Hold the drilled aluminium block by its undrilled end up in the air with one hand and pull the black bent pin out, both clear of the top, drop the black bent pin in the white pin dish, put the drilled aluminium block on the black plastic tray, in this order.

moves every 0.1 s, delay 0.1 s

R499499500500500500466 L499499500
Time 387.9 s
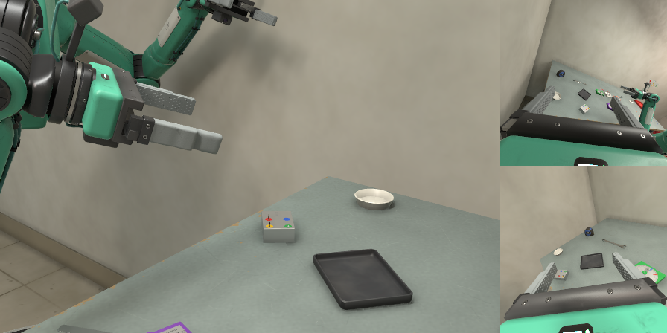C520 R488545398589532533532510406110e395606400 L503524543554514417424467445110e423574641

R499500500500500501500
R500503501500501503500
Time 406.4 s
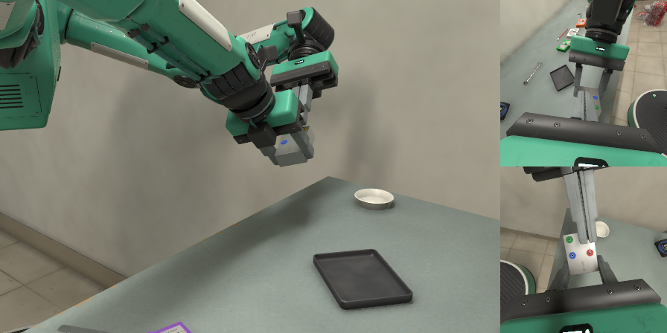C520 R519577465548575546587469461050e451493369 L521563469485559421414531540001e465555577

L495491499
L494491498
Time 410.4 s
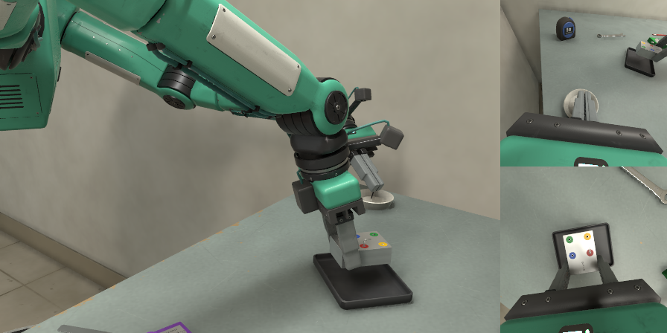C520 R534596416526597505520500402050e453493370 L560598482539554426411500454001e460567574

hold
L498498501
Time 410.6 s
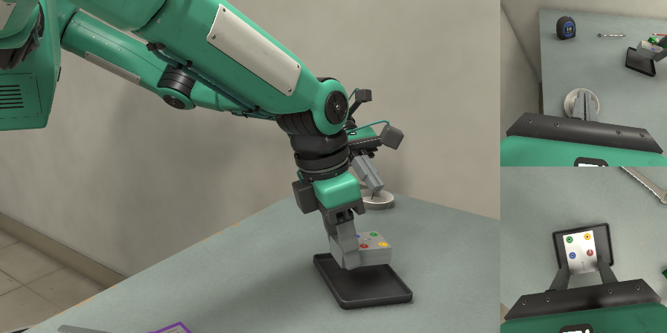C520 R534596416526597505520500402050e453493370 L560598482539554426411500454011e460567574

hold
hold
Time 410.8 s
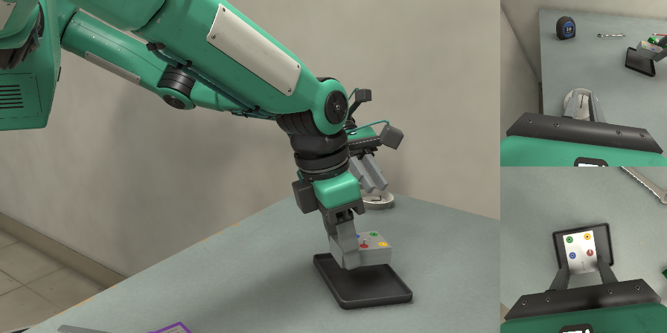C520 R534596416526597505520500402050e453493370 L560598482539554426411500454020e460567574

hold
hold
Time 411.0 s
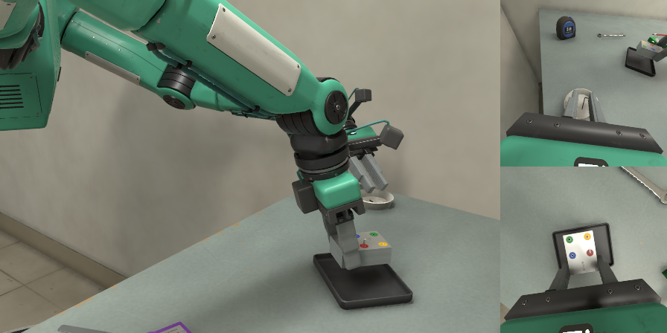C520 R534596416526597505520500402050e453493370 L560598482539555426411500454020e460567574

hold
R500502501 L497494503
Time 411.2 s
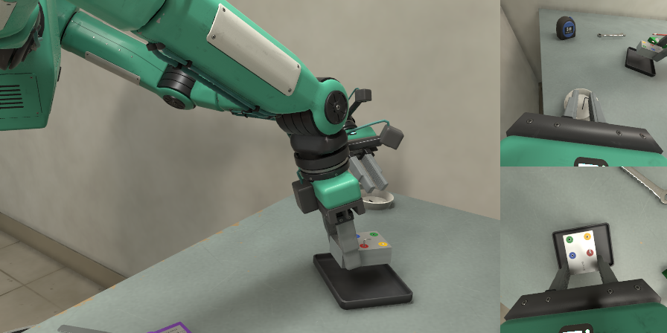C520 R534596416526597505520500402050e453493370 L560598482539555426411500454020e460567574

R501507501 L496488506
R501511501 L494480510
